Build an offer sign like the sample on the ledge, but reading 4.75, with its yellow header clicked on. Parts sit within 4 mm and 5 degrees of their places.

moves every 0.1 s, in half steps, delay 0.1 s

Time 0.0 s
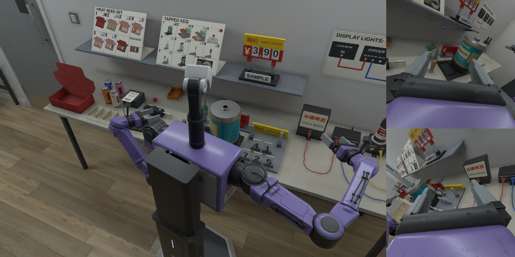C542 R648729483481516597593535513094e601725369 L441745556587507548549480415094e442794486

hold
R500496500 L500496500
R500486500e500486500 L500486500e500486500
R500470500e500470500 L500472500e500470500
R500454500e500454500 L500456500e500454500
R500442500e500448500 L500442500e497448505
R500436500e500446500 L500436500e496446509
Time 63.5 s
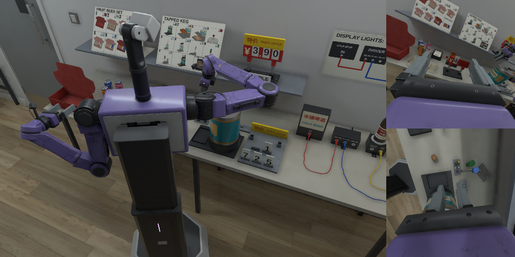C542 R510731584483595525538483591030e576689512 L338709531539507592591480463094e381758476

R637488451500502493500e511458369
R634490443499502494500e499454373
R632494435497502495500
R627496428497502495500
R621500423497502495500
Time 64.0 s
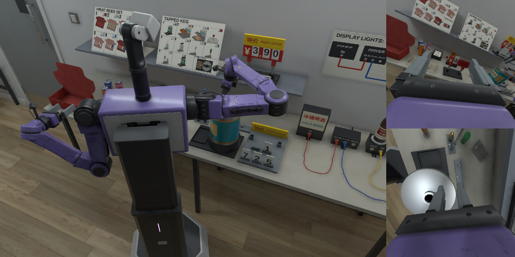C542 R539729573487596525539481590030e579680485 L338709531539507592591480463094e381758475

R614508415
R605522407496502500500
R592538401495502503500e451478398
R570558396493502507500
R550576394492502510500
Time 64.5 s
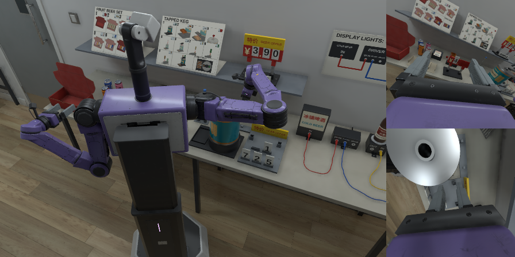C542 R562733555488596524540483590030e571674460 L338709531539507592591480463094e381758475

R524590398491502512500
R505600403492500514500
R491608409492500517500e472500463
R482612414493500519500e481502477
R481616420492500517500
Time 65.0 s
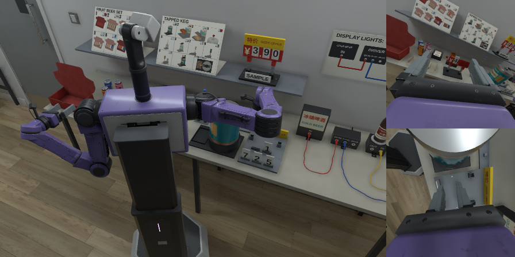C542 R565753534478596518542492591030e562674446 L338709531539507592591480463094e381758476

R482616429493500516500
R486602447495498510500
R491582466497500507500
R497550483
hold
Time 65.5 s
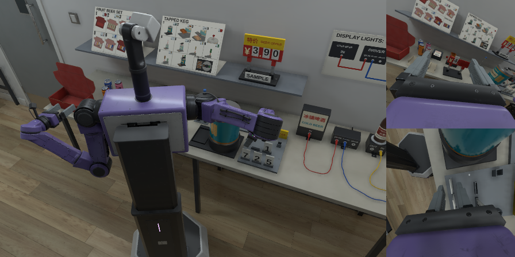C542 R562775522469594515542500591030e562677445 L338709531539507592591480463094e381758476

hold
hold
R499522503
R498544504
R498556504
R499550503
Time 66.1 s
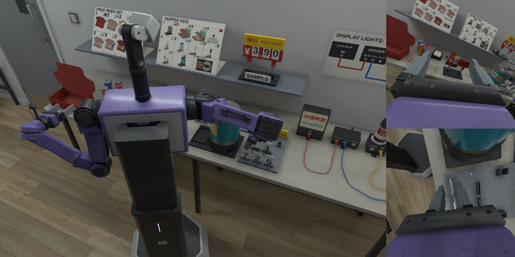C542 R562780521469594515542500591030e564679447 L337709531539507592591479463094e381758476

R499532503
R500516500499498498500
hold
R500500500500500500470
R500500500500500500500
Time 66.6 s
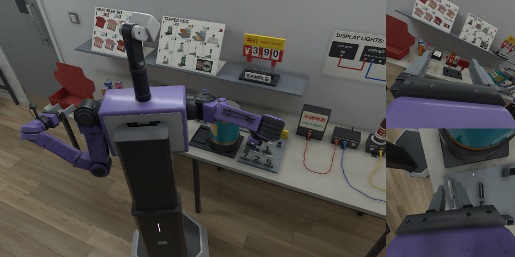C542 R562787522469594514541500591030e566682450 L338709531539507592591480463094e381758476

hold
hold
R500496500
R500476500
R500452500
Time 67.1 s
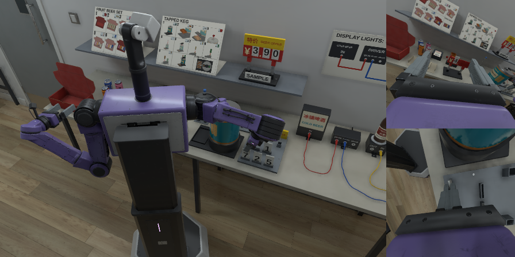C542 R562786522469594514541500591003e566682450 L338709531539507592591480463094e381758476

R500434504
R502428511e485468483
R508428528501500497500
R513428548503500493500
R520428567504500491500
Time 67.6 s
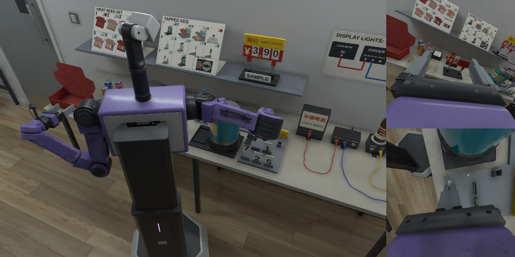C542 R563773524470594514542499591003e563677447 L337709531539507592591480463094e381758475

R523428580504500488500
R528428591506500487500
R529428600506502487500
R527428608508502486500
R523426610507502484500
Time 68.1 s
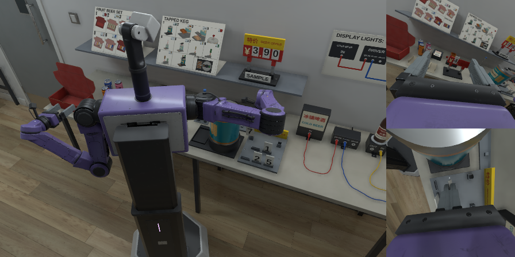C542 R568757542479596518542493591003e568677453 L338709531539507592591480463094e381758475

R511422613507500484500e536500574
R498420612508500486500
R475420607507500489500
R454422601506500491500
R434424590506500494500
